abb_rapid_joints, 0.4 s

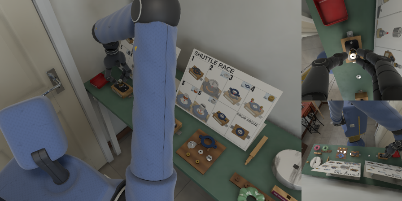R joints 143 -8 -129 99 -34 44 -124, 654 223 91, 0 0 -100, 83 -55 0, 23, tips 0 -23 177, 15 22 178, -15 23 178. Torso joints 456. Base. Camera -47 -351 930, 57 32 -76, 42 -90 -6
MoveAbsJ [143.2,-8.3,-129.1,99.4,-33.7,44.4,-124.3], vmax, fine, tool0;
g_MoveTo 22.7;
Set_thumb [0.0,-22.6,176.9];
Set_index [15.2,21.8,177.9];
Set_middle [-15.2,23.4,178.0];
Set_torso [455.8];
Set_base [0.0,0.0,0.0];

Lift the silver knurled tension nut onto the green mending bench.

MoveAbsJ [137.8,-5.5,-122.0,98.0,-46.6,41.7,-79.7], vmax, fine, tool0;
g_MoveTo 22.2;
Set_thumb [0.0,-22.7,176.9];
Set_index [15.2,21.5,177.9];
Set_middle [-15.2,21.4,178.0];
